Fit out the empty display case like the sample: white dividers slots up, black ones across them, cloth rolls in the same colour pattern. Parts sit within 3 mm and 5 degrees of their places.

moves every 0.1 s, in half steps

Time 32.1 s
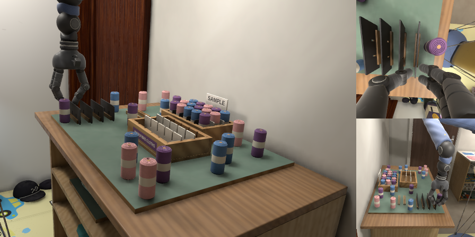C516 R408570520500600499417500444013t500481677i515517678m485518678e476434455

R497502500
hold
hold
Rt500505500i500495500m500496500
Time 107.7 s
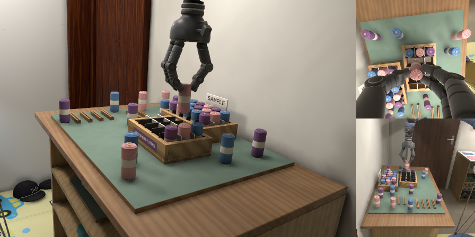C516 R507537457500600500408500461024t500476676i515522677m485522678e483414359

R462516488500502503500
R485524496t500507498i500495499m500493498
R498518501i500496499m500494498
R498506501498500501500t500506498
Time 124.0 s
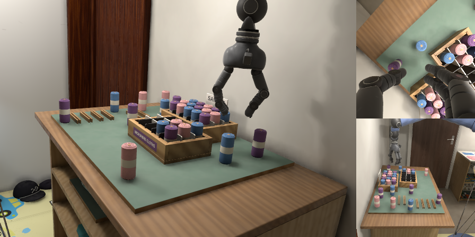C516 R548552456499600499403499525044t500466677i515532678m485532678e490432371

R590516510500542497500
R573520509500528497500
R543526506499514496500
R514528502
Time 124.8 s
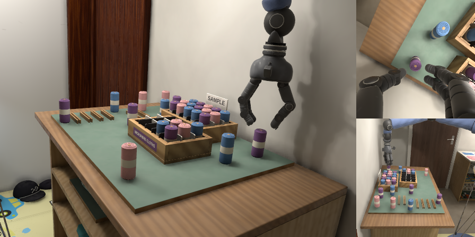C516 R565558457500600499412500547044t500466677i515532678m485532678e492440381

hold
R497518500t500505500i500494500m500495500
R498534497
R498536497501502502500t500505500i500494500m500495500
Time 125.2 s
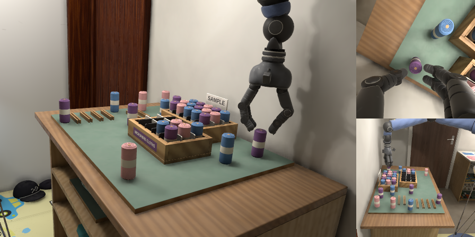C516 R565563456500600500412500547035t500470677i515528678m485528678e493443381

R499524498t500505500i500494500m500495500
R497512500t500505500i500494500m500495500
R496506501t500505500i500494500m500495500
Rt500499500i500499499m500495500
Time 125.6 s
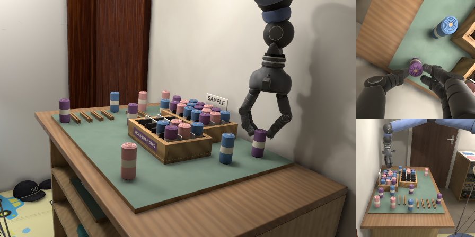C516 R565566456499600500412499548027t500474677i515524679m485523678e493445381

Rm500495500
Rm500495500
Rm500495500
Ri500500501m500495500
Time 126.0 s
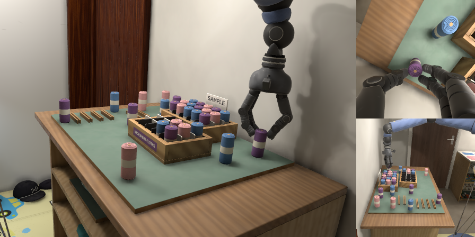C516 R565566456499600500412499548026t500472677i515524678m485517678e493445381

Rm500495500
Rm500495500
Rm500495500
Ri500500499m500495500
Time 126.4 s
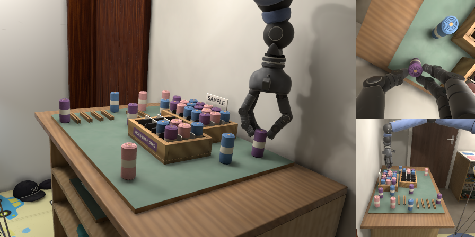C516 R565566456499600500412499548023t500472677i515525679m485511678e493445381

Rm500495500
Rt500504499i500496499m500499499
Rt500507498i500493498m500497498
Rt500507498
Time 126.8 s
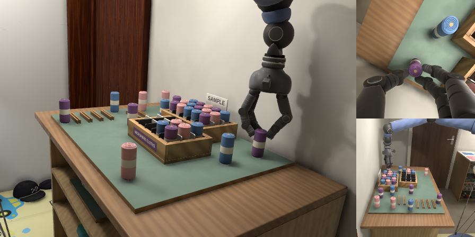C516 R565566456499600500412499548019t500474676i515524678m485508677e493445381

Ri500493498
Ri500492498m500498499
R497496502t500506498
R497480502
R494460502e497472502
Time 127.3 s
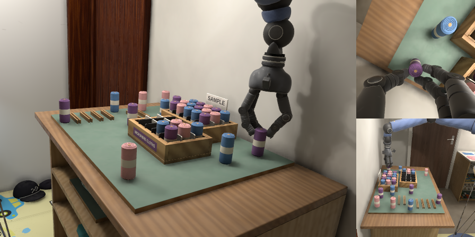C516 R565564456499600500412499548018t500475676i515524678m485507676e493444381

R478440503
R459430507t500506498
R438434510497498500500t500507498i500491497m500498499e489442481
R423448513t500508498i500490497m500497499e487434489
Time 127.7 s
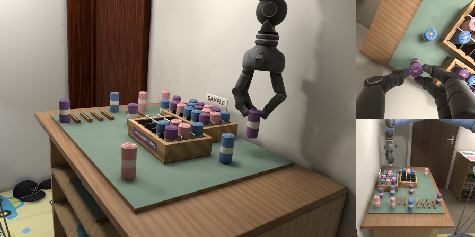C516 R557550457500600500412500547018t500475676i515524678m485507676e491433376

R413458515498500504500e487450482
R407468514e492472481
R407470514e488458486
R407474514497500502500e487452495
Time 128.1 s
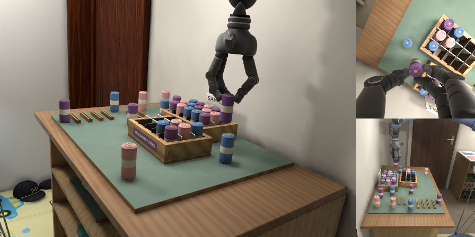C516 R537542460499600499412500547017t500475676i515524678m485506676e487422370

R408476516e488462494
R411480517e491476491
R420490512e496490491
R437502511e499500496
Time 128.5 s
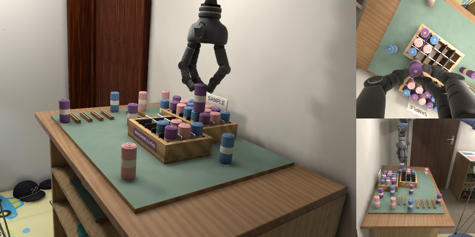C516 R518538463500600497412501547017t500475676i515524678m485506676e485416368

R463514507
R485522503500500503500
R497516502
R498506501
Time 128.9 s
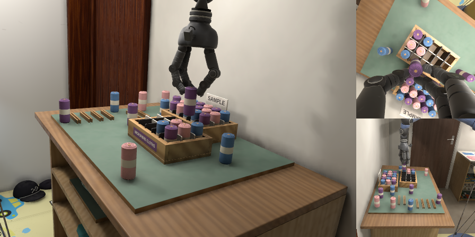C516 R514541464498600497412500547017t500475676i515524678m485506676e486418368

hold
hold
hold
hold
hold
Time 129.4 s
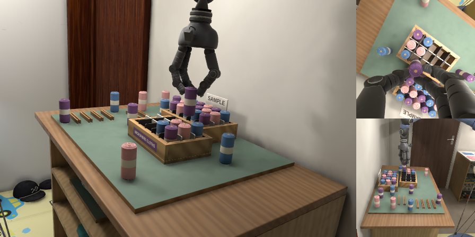C516 R514541464498600497412500547017t500475676i515524678m485506676e486418368

R498506497500498500500
R500510493499496498500
R498514494
R497518500500500500500
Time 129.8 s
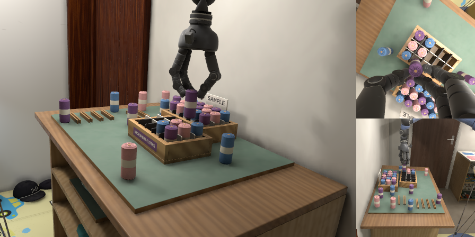C516 R514543463499600497411500546017t500475676i515524678m485506676e486419368

R497526502i500489497m500499500
R498534501
R498542501
R497548502e507524507
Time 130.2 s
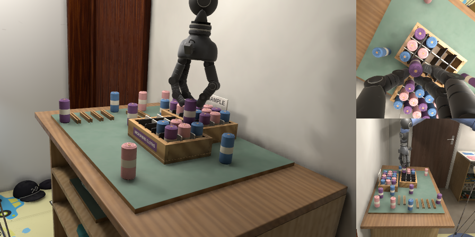C516 R514551463498600497411500546017t500475676i515524678m485506677e488424368

R497548502e506522505
R497544502e506524505
R496538501e505520504
R497526500
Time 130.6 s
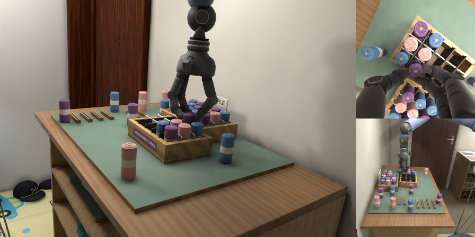C516 R514560463498600497411500546017t500475676i515524678m485506677e489429370

R498518501
R497514502
R497510502
R498506501
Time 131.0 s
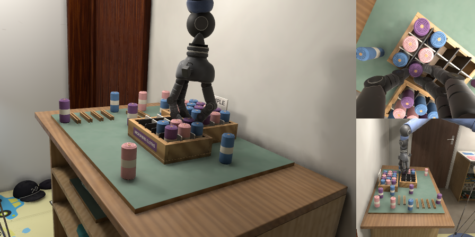C516 R514564463498600497411500546017t500475676i515524678m485506677e490431371

R498504501
hold
hold
Rt500504499i500494498
Rt500499500i500499500m500499500
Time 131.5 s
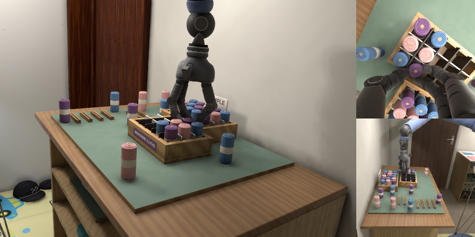C516 R514564463499600497411500546018t500475676i515524678m485506677e490431371

Rt500498500i500502500m500502500
Rt500497500i500503500m500503500
Rt500496500i500505500m500505500
Rt500491501i500509501m500515501
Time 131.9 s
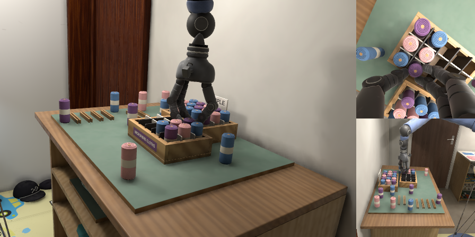C516 R514564463499600497411500546023t500472676i515525677m485509676e490431371

Rt500487500i500513500m500524501
Rt500491500i500515500m500520501
Rt500499500i500514501m500520501
Rt500504501i500510501m500507501
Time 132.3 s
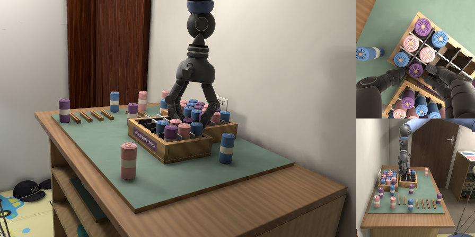C516 R514564463498600497411500546049t500463676i515535677m485533678e490431371

Rm500502500
Rt500502500m500498500
Ri500507502
Ri500506502
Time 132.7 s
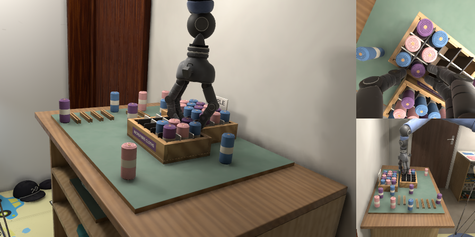C516 R514564463498600497411500546047t500466677i515537677m485533678e490431371

hold
Ri500505502
hold
Ri500504502
hold
R497498502
R497480502i500504501
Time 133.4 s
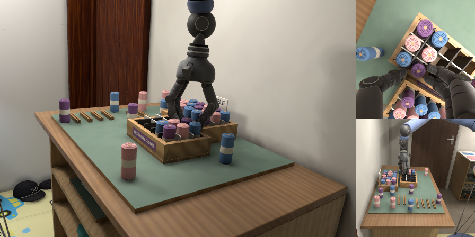C516 R514563463498600497411500546047t500466676i515537679m485533678e490431371

R492462506
R472450522502496499500i500495499
R450454540500494500500i500493499
R436470555499492498500e499474540
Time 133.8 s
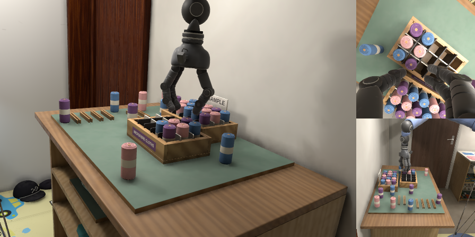C516 R508554468499600498410500544046t500466676i515536679m485533678e489426372

R424488566502490499500e501484550
R421500568502490499500
R423504567502488499500
R418506571503488500500
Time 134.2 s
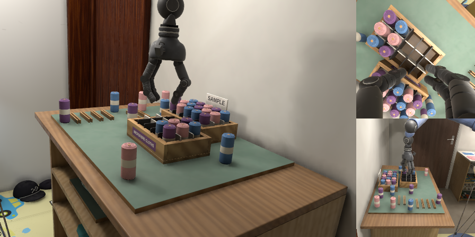C516 R491552483500600498407501536045t500466676i515533678m485533678e489424384

R419506570501490502500e501498563
R424506566502490499500
R426508562502492499500
R433514555501496502500
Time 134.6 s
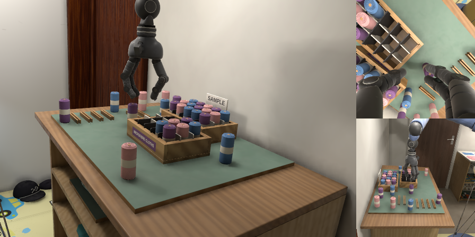C516 R474554497501600500404501529045t500466676i515533678m485533678e489425400

R448518544501498502500
R466522529
R485524513
R495516503
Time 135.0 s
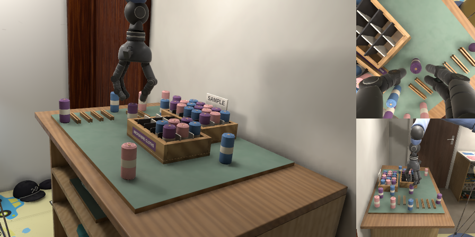C516 R467558504500600500404500528045t500466676i515533678m485533678e490429408

hold
hold
R498500501
hold
hold
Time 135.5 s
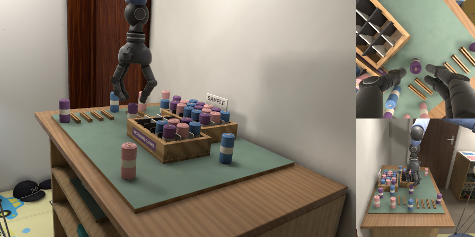C516 R467559504500600500404500528045t500466676i515533678m485533678e490430408

R498504501i500498499
R499516498t500505500i500494499m500496500
R500528497500498500500i500495500e501508502
R500530497t500505500i500496500m500496500
